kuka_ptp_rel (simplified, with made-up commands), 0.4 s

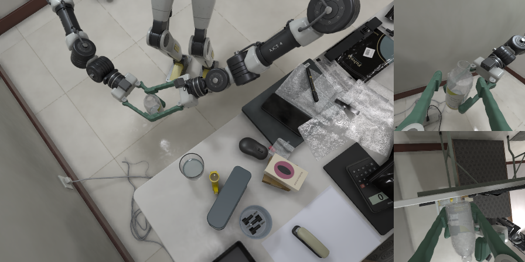R joints 54 16 -53 75 -25 10 21, 574 89 24, 34 92 -21, -94 34 0, 49. L joints 97 45 -119 99 18 4 -117, 574 85 78, 39 -84 -37, -91 -42 0, 84. Torso joints 406. Camera 906 405 985, -29 -15 -94, -28 96 -7

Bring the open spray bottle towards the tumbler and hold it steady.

R: PTP_REL {A1 -0.03, A2 0.03, A3 0.01, A4 0.12, A5 0.02, A6 -0.07, A7 0.00}
R: GRIP(46.4)
L: PTP_REL {A1 2.79, A2 4.87, A3 -2.22, A4 4.73, A5 0.10, A6 0.43, A7 -0.53}
